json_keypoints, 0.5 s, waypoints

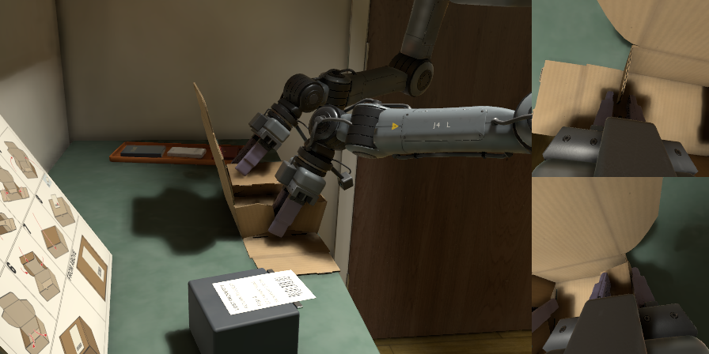R 522 -92 878, 66 14 -74, 10 -99 -10, 41. L 475 112 828, 48 4 -88, 8 -100 0, 26. Base. Camera 624 1017 1242, -13 -93 -33, -99 13 2
{"right": {"points": [442.7, -108.8, 966.8, 518.8, -62.3, 881.0, 524.9, -122.2, 875.3]}, "left": {"points": [417.1, 106.9, 933.1, 476.9, 88.6, 828.0, 473.1, 134.7, 828.0]}, "base": [0.0, 0.0, 0.000]}

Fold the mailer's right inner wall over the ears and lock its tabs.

{"right": {"points": [442.7, -108.8, 966.2, 518.8, -62.7, 880.2, 524.8, -122.5, 874.6]}, "left": {"points": [413.7, 103.5, 948.5, 468.0, 89.6, 839.9, 457.7, 134.6, 838.9]}, "base": [0.0, 0.1, 0.000]}
